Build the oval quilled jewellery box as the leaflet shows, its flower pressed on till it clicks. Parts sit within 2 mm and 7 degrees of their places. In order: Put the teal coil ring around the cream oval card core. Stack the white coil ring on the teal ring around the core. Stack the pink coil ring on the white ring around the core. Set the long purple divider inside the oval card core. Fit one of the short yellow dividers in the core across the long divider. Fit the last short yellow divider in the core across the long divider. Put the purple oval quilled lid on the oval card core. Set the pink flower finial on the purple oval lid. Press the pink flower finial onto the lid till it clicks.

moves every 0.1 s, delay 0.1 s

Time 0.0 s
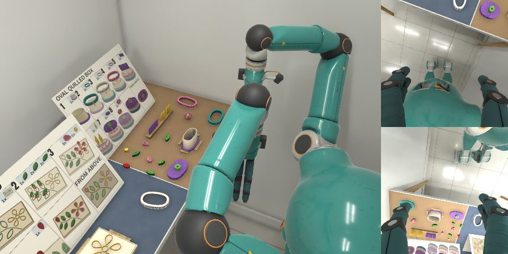C541 R544662456500600500480500402126t500425646i512574647m488574647e611625484 L531663390500600501519499598126t500575645i512426647m488426647e503626324

hold
B503501498
B512505492
B524511484
B536515476
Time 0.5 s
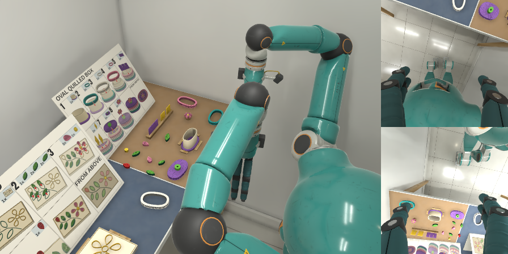C541 R543662457499600500478500402126t500425646i512574647m488574647e610625483 L529663391500600501520500598126t500575645i512426647m488426647e500626325

B546519470
B553522465
B557523462
B558523461
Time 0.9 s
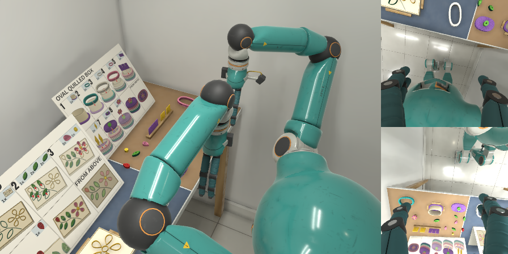C541 R529662458500600500469500405126t500425646i512574647m488574647e600625478 L509663394500600501529499596126t500575645i512426647m488426647e477626330

B558523461
B554522463
B547519468
B538516474
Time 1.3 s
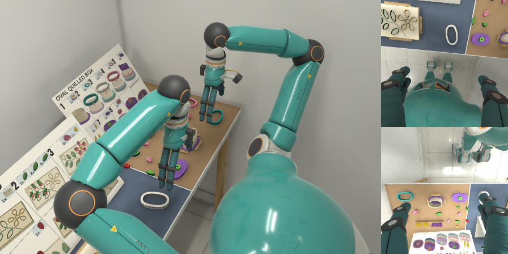C541 R513662462500600500458500409126t500425646i512574647m488574647e585625473 L484664401501600501541499591126t500575645i512426647m488426647e442626343

B527511481
B516506489
hold
hold
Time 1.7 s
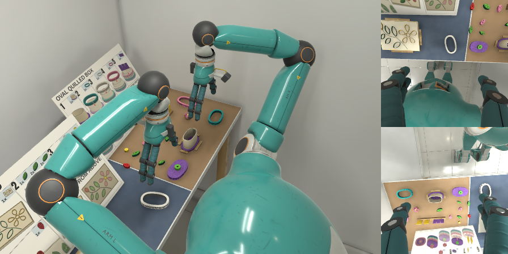C541 R508662464500600500454500411126t500425646i512574647m488574647e580625472 L477664404501600500545499589126t500575645i512426647m488426647e433626348

hold
hold
hold
hold
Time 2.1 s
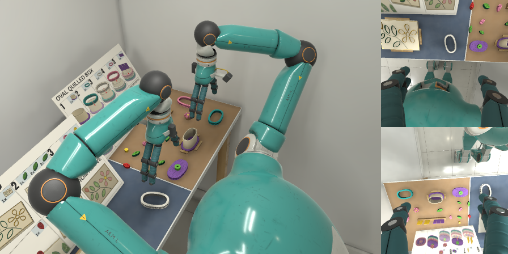C541 R509662463500600500454500411126t500425646i512574647m488574647e580625472 L478663403500600501545499590126t500575645i512426647m488426647e433626347

hold
R502504506500495500500t500502500i500498500m500498500 L494500494
R503509513500490500500t500511500i500489500m500489500 L487500486
R503514518500486500500t500512500i500488500m500488500 L478500477
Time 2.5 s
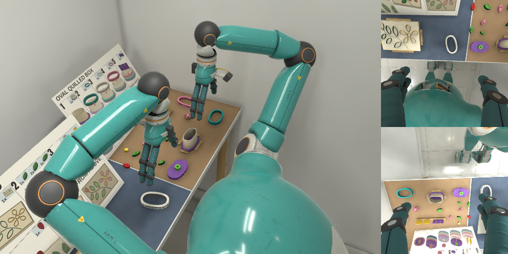C541 R509664466500600500461500408123t500429646i512569647m488569647e581628475 L475663401500600501545499590126t500575645i512426647m488426647e431626344

R505516521500483500500t500510499i500489499m500489499 L470500470
R505516522500482500500t500507499i500490499m500490499 L465500465
R505516523500482500500t500506500i500489500m500489500 L464500463
R506517523501482499500t500506500i500488500m500488500 L464500462e488510453
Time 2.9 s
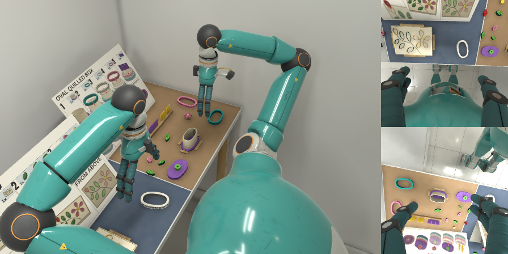C541 R511670474499600499483499401099t500440645i512556646m488556646e581636481 L463664388501600501544499590126t500575645i512426647m488426647e425630332

R506517523501482499500t500506500i500490500m500490500 L464500462e495504447
R506517523501482500500t500508500i500495500m500495500 L463500462e499505448
R506516523500482500500t500508500i500497500m500497500 L464500462e500509452
R506516523500482500500t500501500 L464501462e505508453
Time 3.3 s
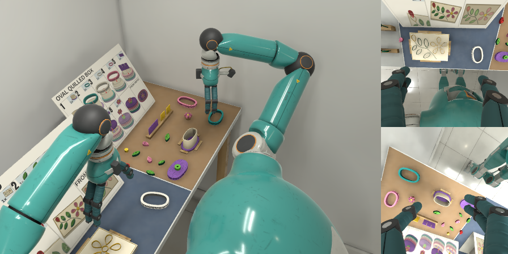C541 R514678486500600499513499401079t500450646i512546647m488546647e586640481 L446664369501600501545499590126t500575645i512426647m488426647e422635305

R505517523501482500500t500504501i500492500m500492500 L464500463e507509454
R506517522501482500500t500501500i500499500m500499500 L464500463e508510461
R506516523501482500500t500502500i500499500m500499500 L464500463
R505516523500482500500t500503499i500503500m500503500 L466500465
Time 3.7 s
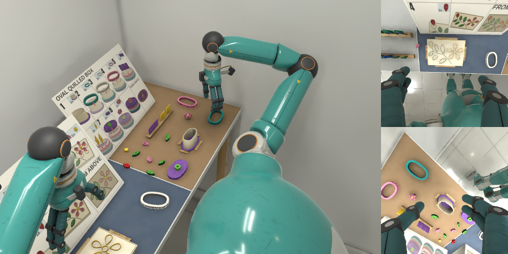C541 R516685494500600500536500407073t500452646i512542647m488542647e588641480 L432664355501600501545499589126t500575645i512426647m488426647e424638290

R505516523500482500500i500502500m500502500 L469500468e512505473
R505517523501482500500t500502500 L477500476e513498479
R506517523501482500500 L485500485e509498487
R506517523500482500500 L493500493e504499495
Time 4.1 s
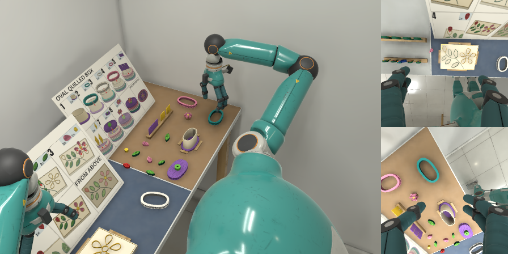C541 R518693506500600500563500422072t500455645i512544647m488544647e589643481 L420664342501600501545499589126t500575645i512426647m488426647e430641277

R505516523500482500500
R505516523501481500500
R506517522501482500500
R506517523500482500500
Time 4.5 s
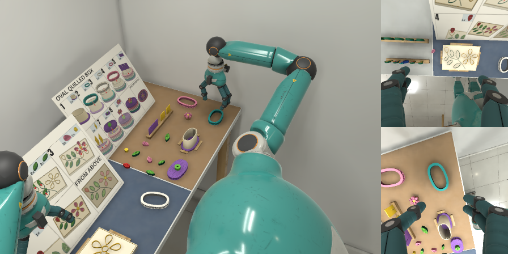C541 R521700516500600500582500442072t500455646i512544647m488544647e588644482 L419664341500600501545499590126t500575645i512426647m488426647e430641277

R505518523500482500500
R504522520501484500500
R504526516501487500500
R503524509500492500500
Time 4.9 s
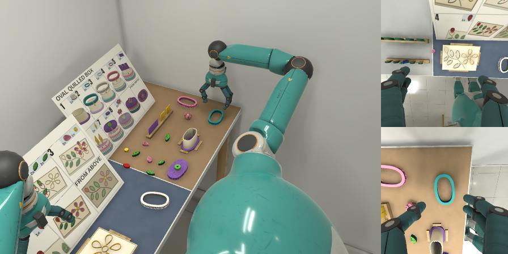C541 R522708524500600500592500461072t500455646i512544647m488544647e586645484 L419664342500600500545500590126t500575645i512426647m488426647e430641277

R501518504
R500510501
hold
hold
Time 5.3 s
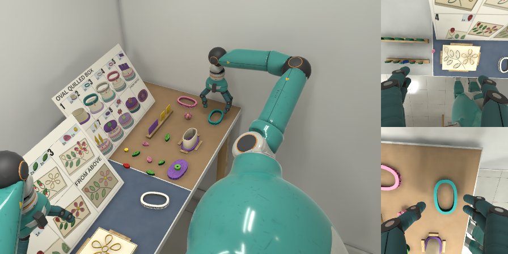C541 R523714525500600500594500466072t500455646i512544647m488544647e585646485 L419664342500600500545500590126t500575645i512426647m488426647e430641277

hold
R500507499
R500514498
R501518498
R501517499e502504501
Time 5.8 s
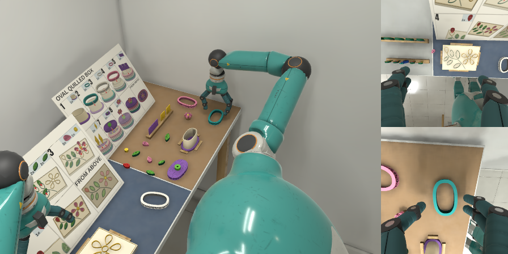C541 R523717525500600500594500466072t500455646i512544647m488544647e585646485 L419664342500600500545500590126t500575645i512426647m488426647e430641277

R500516499
R499513500501500501500
R500508500
hold
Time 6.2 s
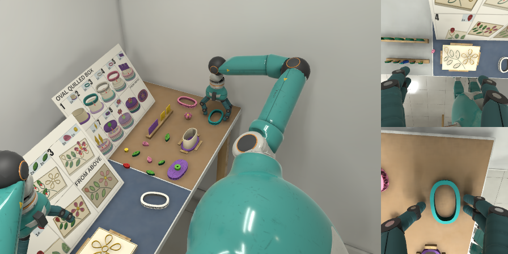C541 R523725525500600500594501466072t500455646i512544647m488544647e585647486 L419664342500600500545500590126t500575645i512426647m488426647e430641277

hold
Rt500504500i500496500m500496500
Rt500512500i500488500m500488500
Rt500512500i500488500m500488500
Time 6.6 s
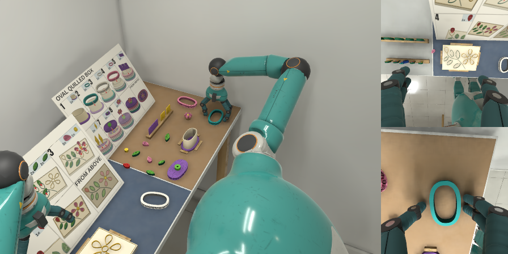C541 R523725524499600500594501466064t500459646i512540647m488540647e585647486 L419664342500600500545500590126t500575645i512426647m488426647e430641277

Rt500501500i500499500m500499500
Rt500504499i500497499m500497499
Rt500510498i500493499m500493499
Rt500514497i500490498m500489498
Ri500490499
Rt500514497i500489498m500489498
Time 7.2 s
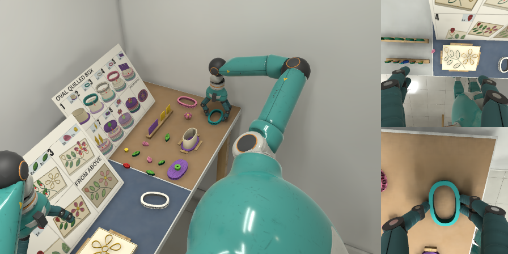C541 R523725524499600500594501465054t500465645i512535646m488535646e585647485 L419664342500600500545500590126t500575645i512426647m488426647e430641277

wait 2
R500491500
R500480500
R498467497
R494460491500501500500
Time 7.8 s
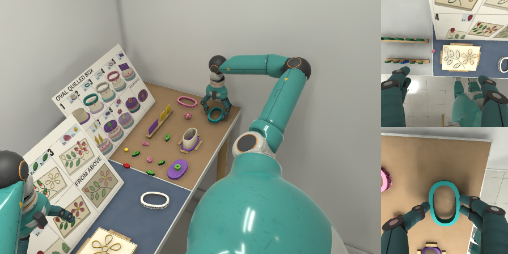C541 R523721525499600501594501465054t500465645i512535646m488535646e585646485 L419664342500600500545500590126t500575645i512426647m488426647e430641277

R484466479499502500500
R475478467499502499500e495503505
R469490459500503499500e491506509
R467497457500503500500
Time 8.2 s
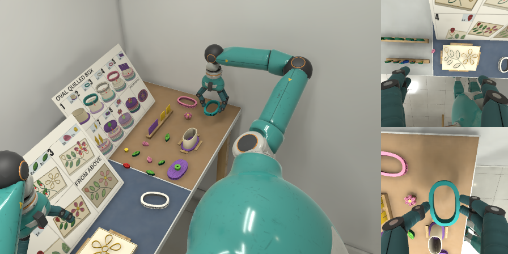C541 R515706514500600500593500463054t500465645i512535646m488535646e584646486 L419664342500600500545500590126t500575645i512426647m488426647e430641277

R467500457500503500500
R468500458500503500500
R469500460499503500500
R472501463499503500500
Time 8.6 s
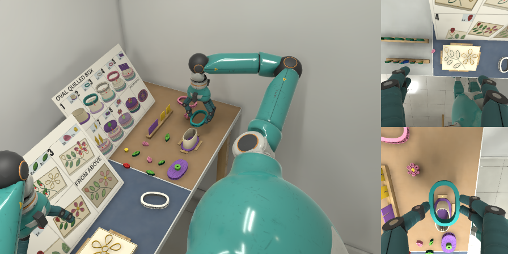C541 R501706495500600501591501459054t500465645i512535646m488535646e575649492 L419664342500600500545500590126t500575645i512426647m488426647e430641277

R481506475
R490509487
R497507495
hold
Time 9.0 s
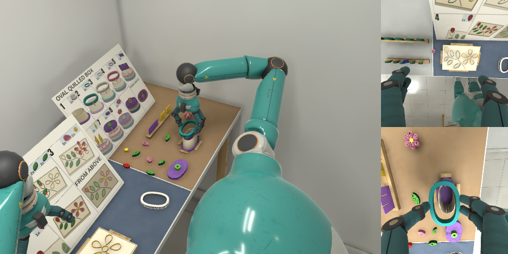C541 R494708485500600500590500457054t500465645i512535646m488535646e569652495 L419664342500600500545500590126t500575645i512426647m488426647e430641277

hold
hold
R500501500
R502503500500501500500
R503504500501501500500
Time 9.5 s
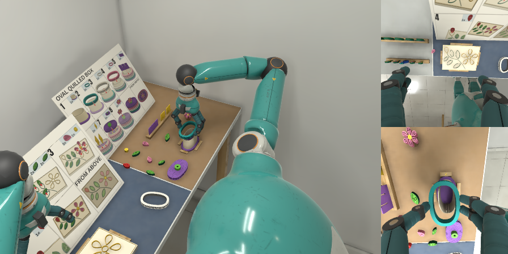C541 R494709485500600500590500457054t500465645i512535646m488535646e569652495 L419664342500600500545500590126t500575645i512426647m488426647e430641277

R503505500
R503505500
R502505500500501500500
R501505499
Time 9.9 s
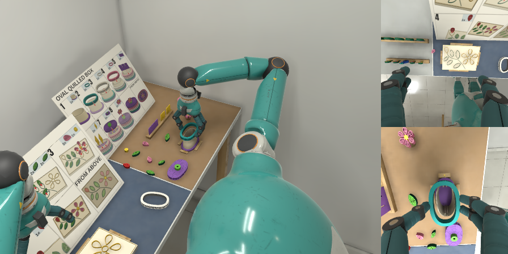C541 R496711485500600501590501456054t500465645i512535646m488535646e570651494 L419664342500600500545500590126t500575645i512426647m488426647e430641277

R501506499
R500506500
R500506501
R500506500
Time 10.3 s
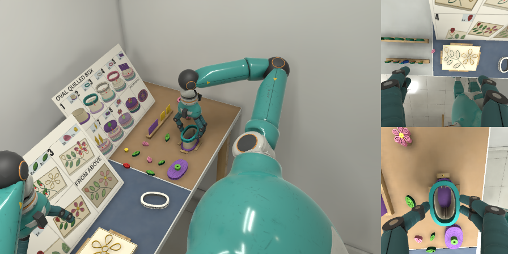C541 R496714485500600501589500455054t500465645i512535646m488535646e570651494 L419664342500600500545500590126t500575645i512426647m488426647e430641277

R500505500
R500505500
R500506500
R500506500
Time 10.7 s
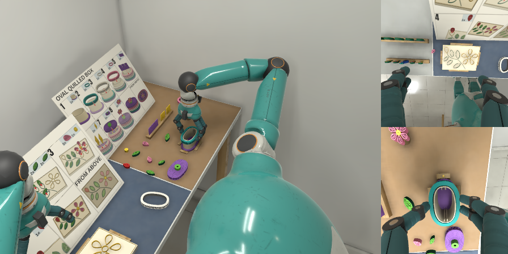C541 R496716485500600501589500455054t500465645i512535646m488535646e570652494 L419664342500600500545500590126t500575645i512426647m488426647e430641277

R500506500
R500506500
R500506500
R500506500
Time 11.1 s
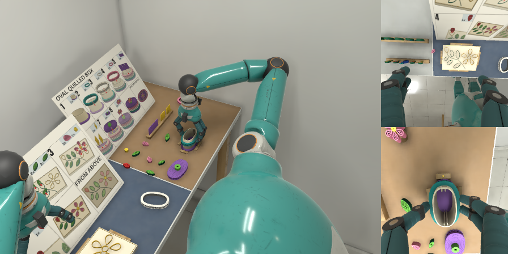C541 R496718485500600501589500455054t500465645i512535646m488535646e570652495 L419664342500600500545500590126t500575645i512426647m488426647e430641277

R500505500
R500505500
R500506500501500500500
R499506500
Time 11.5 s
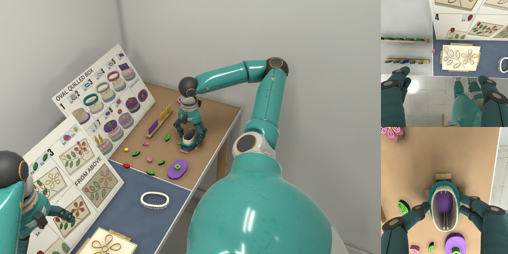C541 R496721485500600501589500455054t500465645i512535646m488535646e570652495 L419664342500600500545500590126t500575645i512426647m488426647e430641277

R499505500
R500505500t500509499i500493499m500493499
Rt500502500i500498500m500498500
Rt500499500i500501500m500501500
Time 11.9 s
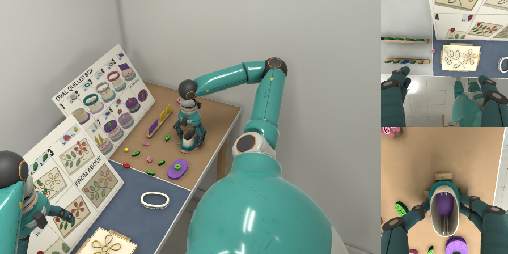C541 R496723485500600502589501455054t500464645i512535646m488535646e569652495 L419664342500600500545500590126t500575645i512426647m488426647e430641277

Rt500498500i500503500m500503500
Rt500497500i500504500m500504500
Rt500497500i500504500m500504500
Rt500497500m500502500
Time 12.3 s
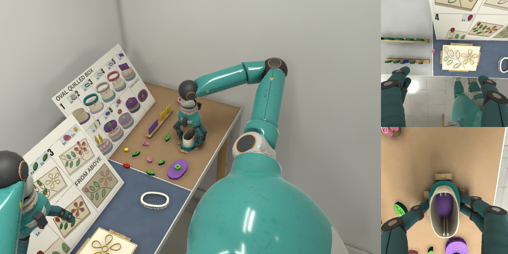C541 R496723485500600502589501455062t500460645i512539646m488539646e569652495 L419664342500600500545500590126t500575645i512426647m488426647e430641277

Rm500501500
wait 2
R500492500
R500482500
R499469498
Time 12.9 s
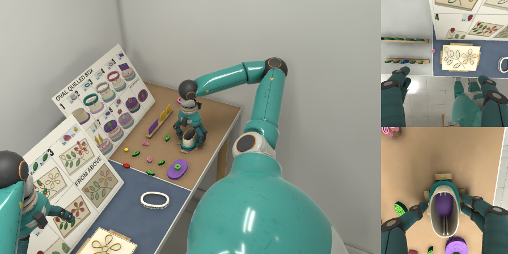C541 R496722485500600502589501455064t500459645i512540646m488540646e569652495 L419664342500600500545500590126t500575645i512426647m488426647e430641277

R497461493499499500500
R491469478499497500500
R484483463500495500500t500496500i500504500m500504500
R479493455500494499500t500488500i500512500m500513500
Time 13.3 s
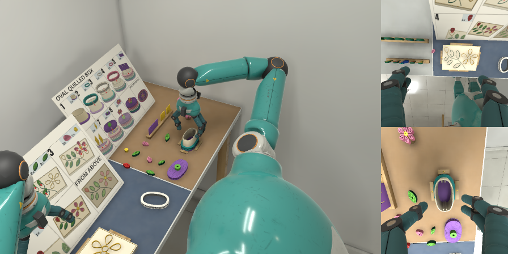C541 R493708479499600501591501458065t500459645i512540646m488540646e564654497 L419664342500600500545500590126t500575645i512426647m488426647e430641277

R478498452500494499500t500481500i500520500m500521500e450513513
R478501451500494500500t500483500i500517500e446511509
R478500452500494500500m500510500
R479501453499494500500
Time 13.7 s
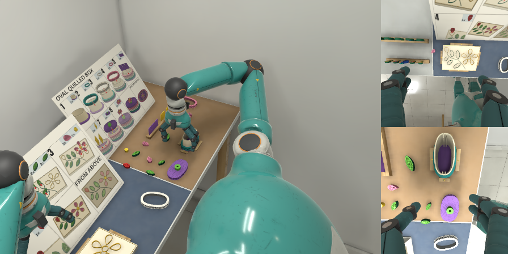C541 R484707458500600502594501466103t500440646i512559647m488559647e541659501 L419664342500600500545500590126t500575645i512426647m488426647e430641277

R479500452499494500500
R479500452499494500500
R479500452499494500500e441503482
R479501452499494500500e443500476
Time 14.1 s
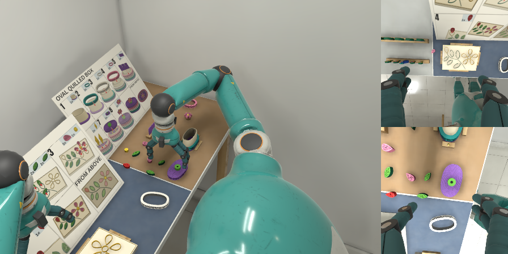C541 R477707440500600501596500473107t500438646i512561647m488562647e520663498 L419664342500600500545500590126t500575645i512426647m488426647e430641277

R479502454500494500500
R482508460500495500500
R487514469499496501500
R493517483499498501500
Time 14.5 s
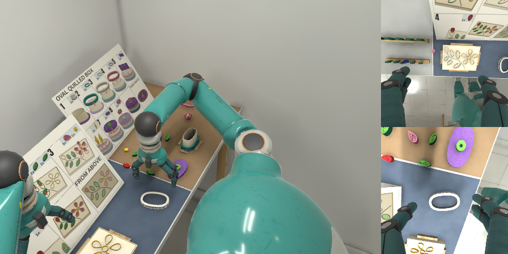C541 R468709419501600501598499482107t500438646i512561647m488562647e495664485 L419664341500600500545500590126t500575645i512426647m488426647e430641277

R497516494
R499510499
hold
hold
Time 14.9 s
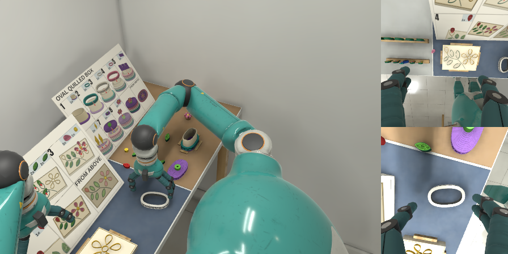C541 R466714416500600500599500483107t500438646i512561647m488562647e493667485 L419664342500600500545500590126t500575645i512426647m488426647e430641277

hold
R502507500
R503515500
R502518501
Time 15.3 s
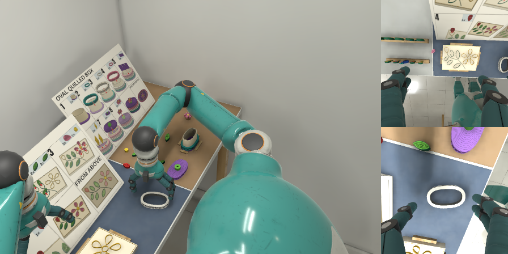C541 R467717416500600500599500483107t500438646i512561647m488562647e493669485 L419664342500600500545500590126t500575645i512426647m488426647e430641277

R502518501
R501516500
R500513500
R500508500
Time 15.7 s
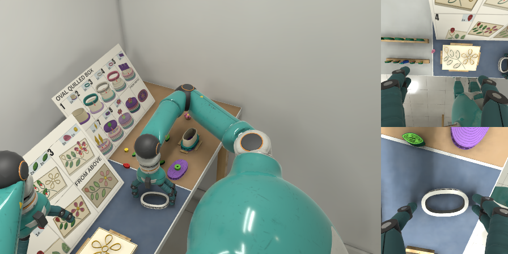C541 R468724416500600500599500483107t500438646i512561647m488562647e494673486 L419664342500600500545500590126t500575645i512426647m488426647e430641277

hold
hold
Rt500505500i500496500m500496500
Rt500513500i500488500m500488500
Ri500488500m500488500
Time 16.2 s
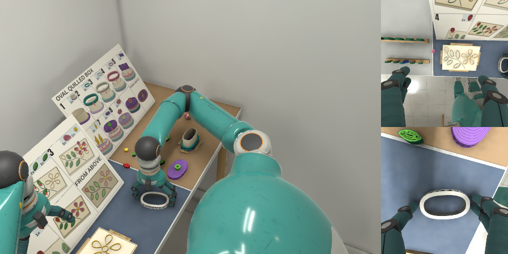C541 R468725416500600500599500483097t500443646i512557647m488557647e494674486 L419664342500600500545500590126t500575645i512426647m488426647e430641277

Ri500495500m500495500
Rt500496500
Rt500502501i500495501m500495501
Rt500509501i500491501m500491501
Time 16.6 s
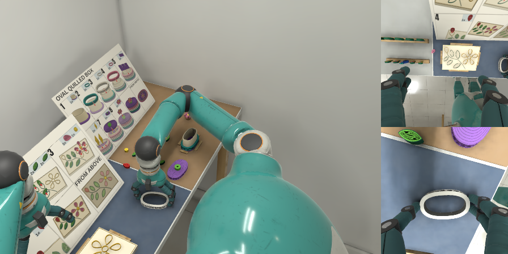C541 R468725416500600500599500483092t500444646i512553646m488553647e494674486 L419664342500600500545500590126t500575645i512426647m488426647e430641277

Rt500512501i500491501m500491501
Rt500515500i500488500m500488500
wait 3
R500491500
R500481500
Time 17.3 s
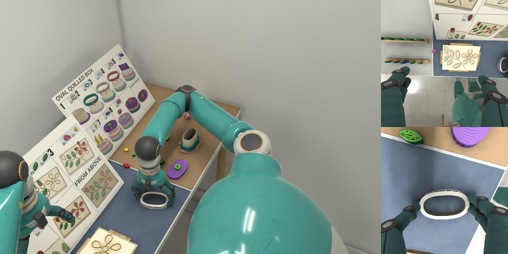C541 R468724416500600500599500483088t500446646i512551647m488551647e494673486 L419664342500600500545500590126t500575645i512426647m488426647e430641277

R501469503500498500500
R503461508500496500500e508475503
R508465518500490499500
R513477528500485499500
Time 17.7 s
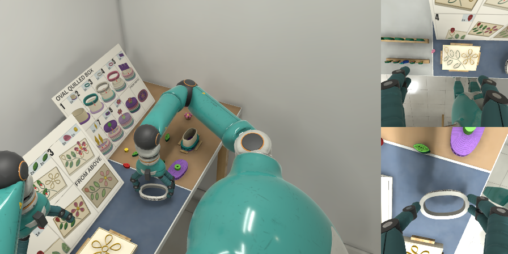C541 R468710418500600500599500488088t500446646i512550647m488551647e498664488 L419664341500600500545499590126t500575645i512426647m488426647e430641277

R515489534500482499500
R515497535500482499500
R514500534500482500500
R515500534500481500500
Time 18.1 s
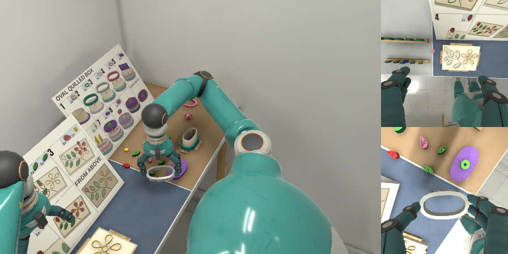C541 R474706433500600500599500514088t500446646i512550647m488551647e514665496 L419664342500600501545499590126t500575645i512426647m488426647e430641277

R515500535500481499500
R515500535500481499500
R514500535500481500500e547493508
R515500535500482500500
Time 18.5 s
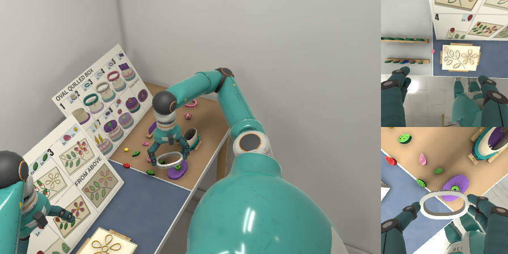C541 R481706448500600500591500541088t500446646i512550647m488551647e533664501 L419664342500600501545499590126t500575645i512426647m488426647e430641277

R515500534500482500500
R514500534500481499500
R514500535500481499500
R515500535500481500500
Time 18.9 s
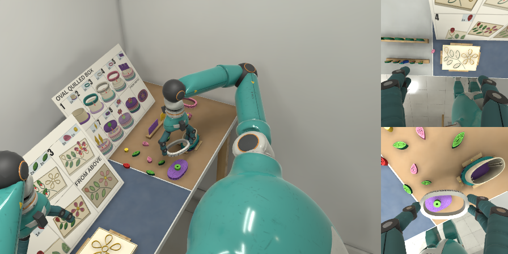C541 R487706463500600500576500565088t500446646i512550647m488551647e552659501 L419664342500600501545499590126t500575645i512426647m488426647e430641277

R515499535500481500500
R515499534500482500500
R514501533500483500500
R513504530501484500500
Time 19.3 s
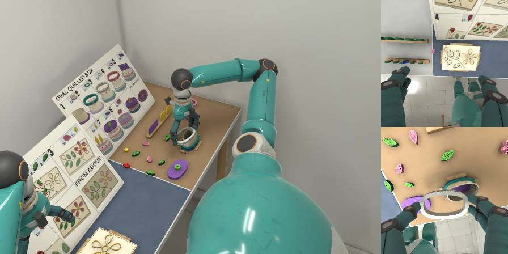C541 R493706478500600500556500583088t500446646i512550647m488551647e566653496 L419664342500600501545499590126t500575645i512426647m488426647e430641277

R508508520501489500500
R504511509500495500500
R501509503500498500500
hold
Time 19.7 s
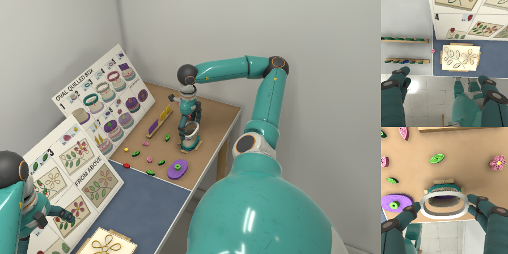C541 R496710485501600500544500590088t500446646i512550647m488551647e570650494 L419664342500600501545499590126t500575645i512426647m488426647e430641277

hold
hold
R500501499500500501500
R500503499
R500505499501501502500
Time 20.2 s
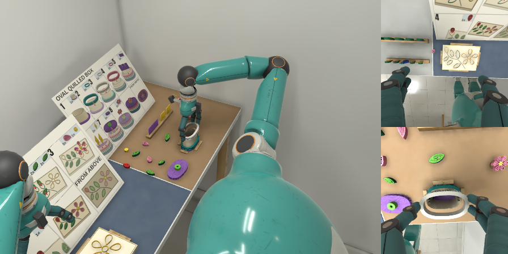C541 R496710485500600500544500590088t500446646i512550647m488551647e570650494 L419664342500600500545500590126t500575645i512426647m488426647e430641277

R500506499
R501506500
R500506500
R500505500
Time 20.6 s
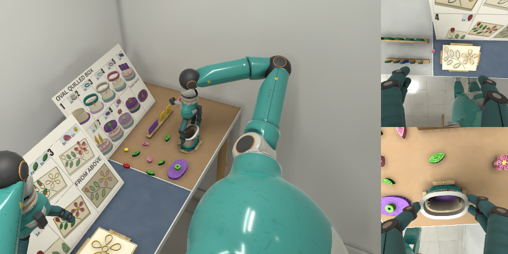C541 R496713485498600501545500589088t500446646i512550647m488551647e571650493 L419664342500600500545500590126t500575645i512426647m488426647e430641277

R500505500
R500506500
R500506500
R500506500
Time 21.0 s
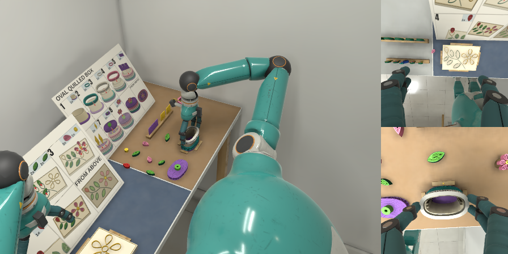C541 R496715485498600501545500589088t500446646i512550647m488551647e571650493 L419664342500600500545500590126t500575645i512426647m488426647e430641277

R500506500
R499506500
R499506500
R500505500
